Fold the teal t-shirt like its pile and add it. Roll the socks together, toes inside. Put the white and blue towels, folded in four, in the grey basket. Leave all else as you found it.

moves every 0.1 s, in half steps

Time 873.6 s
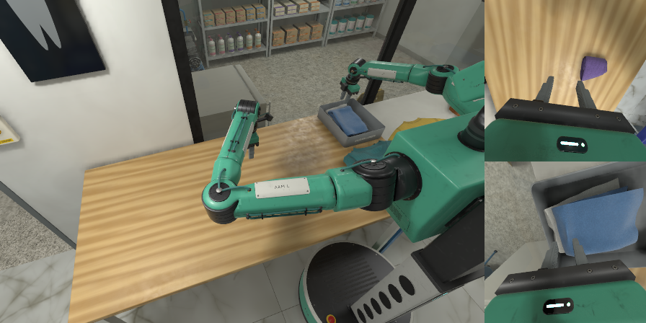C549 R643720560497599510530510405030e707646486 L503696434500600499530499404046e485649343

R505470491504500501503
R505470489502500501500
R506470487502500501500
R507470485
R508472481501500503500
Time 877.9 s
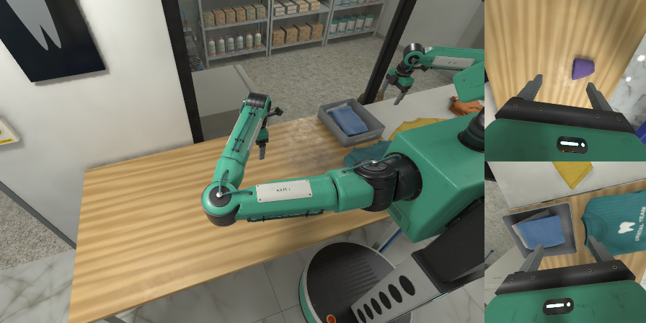C549 R674682508497600507530508405090e762625466 L512684427500600500530500405090e485646339

R546480453496500499505e541498469 L517482486499500502505
R546482452494500498500e542498467 L516482488
R548484452494500498505e540498464 L516482488500500500505
R550484455496500499500 L516484488
R550484455496500499505 L516484488500500500504
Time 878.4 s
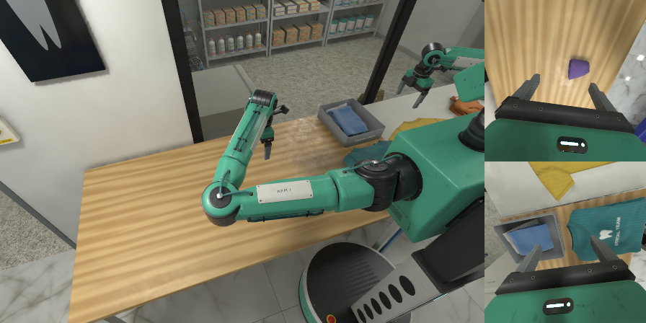C549 R687677496498600504530504405100e774625456 L516680424500600500530500405100e485645339

R552484455496500499500 L517484486
R551486457496500499504 L517484486500500500504
R547488462496500499500 L516486488
R539492468496500499500 L513490491
R531494474 L509492492
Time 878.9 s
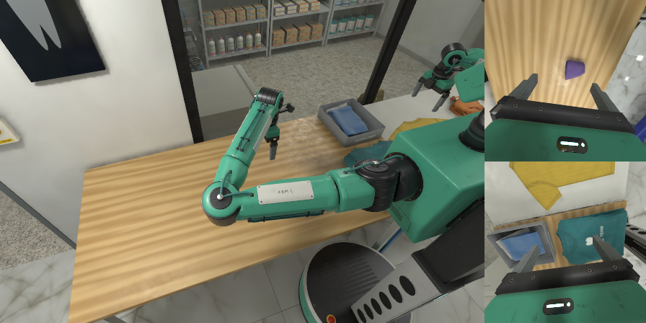C549 R700674485499600501530501405109e784629444 L520677422500600500530500405108e485645338

R520496481498500499500 L506494494
R511496491
R503498497
hold
hold
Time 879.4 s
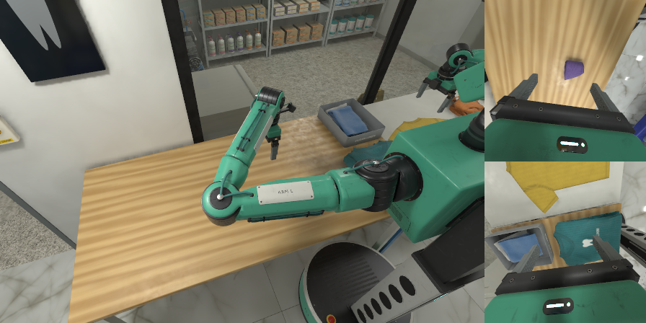C549 R703674483499600500530500405109e786630442 L521676421500600500530500405108e485644338

hold
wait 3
L499500497
hold
hold
hold
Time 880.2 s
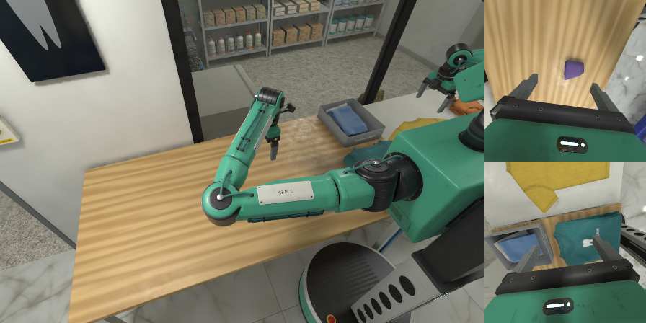C549 R703674483499600500530500405109e786630442 L520676421500600500530500405108e485644338

hold
hold
hold
hold
hold
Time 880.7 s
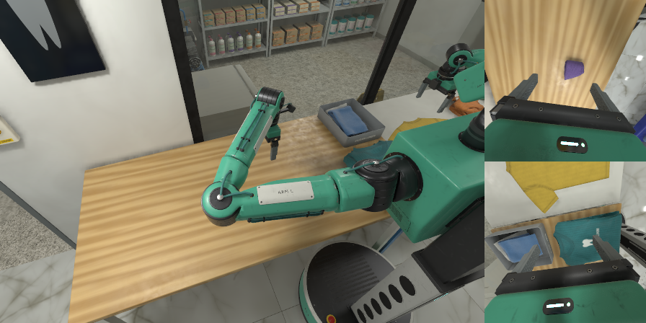C549 R703674483499600500530500405109e786630442 L520676421500600500530500405108e485644338

done
